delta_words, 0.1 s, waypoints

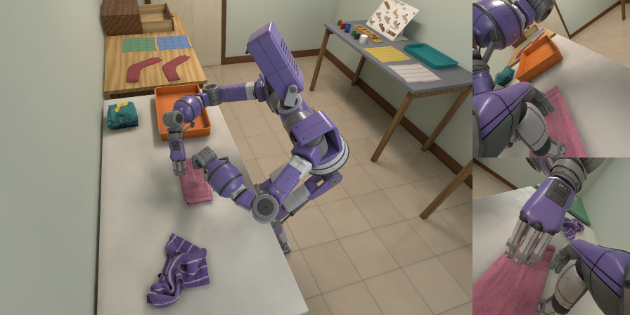R -198 956 871, 0 100 0, 20 0 -98, 59, tips 15 10 124, 21 84 125, 4 84 125, -13 84 122. L -101 957 846, 0 100 0, 37 0 -93, 58, tips 15 -10 124, 21 -83 126, 4 -83 125, -13 -84 121. Base. Camera 1034, 4 71 70, 100 -5 0

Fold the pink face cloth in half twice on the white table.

R right 5 down 6 near 18 ccw 3 open 1t500500500i500500500m500500500r500500500 L left 4 down 1 away 13 cw 3 close 1t500500500i500500500m500500500r500499500 B500500500
